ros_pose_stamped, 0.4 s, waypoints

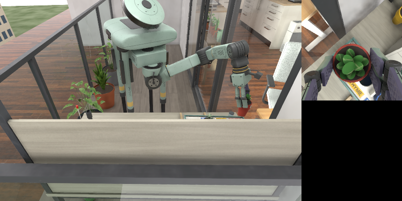R 746 246 262, 35 14 -93, 38 -92 0, 54. Base. Camera 1230 -437 807, -74 31 -59, 40 92 -3
pose: {position: {x: 0.7462, y: 0.2464, z: 0.2619}, orientation: {x: -0.963, y: -0.192, z: -0.188, w: 0.037}}
gripper: {position: 0.0541}
base: {forward: 0.0000, left: 0.0000, turn_left: 0.000}

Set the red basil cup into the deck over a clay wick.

pose: {position: {x: 0.7442, y: 0.2459, z: 0.2000}, orientation: {x: -0.963, y: -0.191, z: -0.187, w: 0.036}}
gripper: {position: 0.0448}
